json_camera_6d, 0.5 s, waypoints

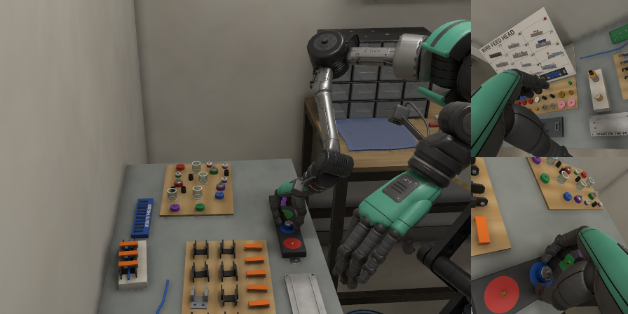R 129 157 1400, 0 89 46, -71 -33 62, 30, tips 15 25 124, 24 69 125, 7 70 125, -10 40 66, -22 39 59. L 196 142 815, 0 88 47, 90 -21 39, 96, tips 15 12 123, 21 -106 124, 4 -106 125, -13 -107 122, -28 -104 102. Base. Camera 827, 0 -89 -47
{"right": {"position": [0.129, 0.157, 1.400], "rotation": [-0.703, 0.326, -0.632, -0.711, -0.325, 0.623], "gripper": 0.030, "thumb": [0.015, 0.025, 0.124], "index": [0.024, 0.069, 0.125], "middle": [0.007, 0.070, 0.125], "ring": [-0.010, 0.040, 0.066], "little": [-0.022, 0.039, 0.059]}, "left": {"position": [0.196, 0.142, 0.815], "rotation": [-0.442, -0.419, 0.793, 0.897, -0.211, 0.388], "gripper": 0.096, "thumb": [0.015, 0.012, 0.123], "index": [0.021, -0.106, 0.124], "middle": [0.004, -0.106, 0.125], "ring": [-0.013, -0.107, 0.122], "little": [-0.028, -0.104, 0.102]}, "base": [0.000, 0.000, 0.000]}

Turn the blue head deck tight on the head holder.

{"right": {"position": [0.129, 0.157, 1.402], "rotation": [0.318, 0.440, -0.840, -0.948, 0.145, -0.283], "gripper": 0.030, "thumb": [0.015, 0.025, 0.124], "index": [0.024, 0.069, 0.125], "middle": [0.007, 0.070, 0.126], "ring": [-0.010, 0.040, 0.065], "little": [-0.021, 0.039, 0.059]}, "left": {"position": [0.197, 0.142, 0.815], "rotation": [-0.442, -0.418, 0.794, 0.897, -0.210, 0.389], "gripper": 0.096, "thumb": [0.015, 0.012, 0.123], "index": [0.021, -0.106, 0.124], "middle": [0.004, -0.106, 0.125], "ring": [-0.013, -0.107, 0.122], "little": [-0.028, -0.104, 0.102]}, "base": [0.000, 0.000, 0.000]}
